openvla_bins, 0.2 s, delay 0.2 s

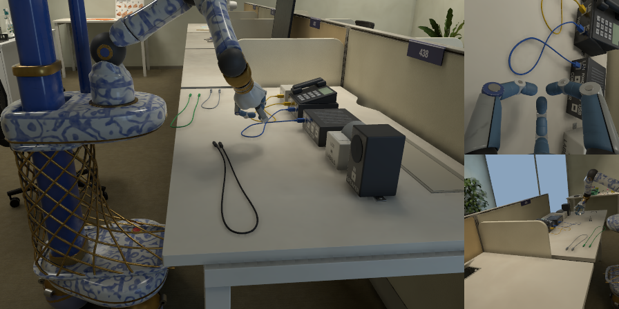R 84 -123 1272, 33 47 82, 94 -18 -28, 16, tips 0 -16 132, 14 8 133, -14 8 133. Base. Camera 1195, 0 -93 -37

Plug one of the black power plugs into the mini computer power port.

113 135 116 122 104 118 30 128 128 128 128 128 128 128 128 128 128 128 128
